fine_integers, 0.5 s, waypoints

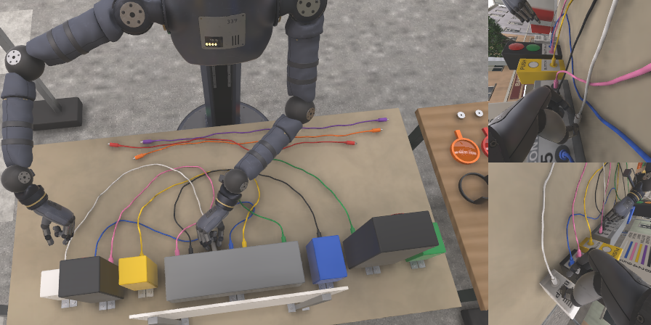R 575 -524 111, 73 -25 -63, -1 93 -38, 11, tips 15 28 124, 15 65 126, 6 43 74, -10 40 66, -21 39 59. L 616 -86 24, 72 9 -69, -21 97 -9, 11, tips 15 -29 124, 15 -66 126, 6 -43 74, -10 -40 66, -21 -39 60. Base. Camera 867 -47 1274, -38 6 -92, 11 99 2
57519,-52424,11085,-2088,22836,-4382,1076,1494,2848,12436,1531,6507,12551,649,4341,7385,-1001,4008,6613,-2110,3910,5938,61625,-8647,2414,-2845,23097,16,1052,1494,-2898,12416,1540,-6558,12597,645,-4342,7385,-961,-4038,6590,-2114,-3894,5955,0,0,0

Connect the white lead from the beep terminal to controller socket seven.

57511,-52435,11089,-2087,22835,-4382,1080,1495,2817,12438,1527,6507,12537,644,4349,7404,-1006,4001,6609,-2134,3956,5902,61596,-8581,912,-2824,23192,77,0,1526,-3526,12412,1641,-5478,12562,642,-4400,7339,-966,-4038,6592,-2088,-3936,5897,0,0,0
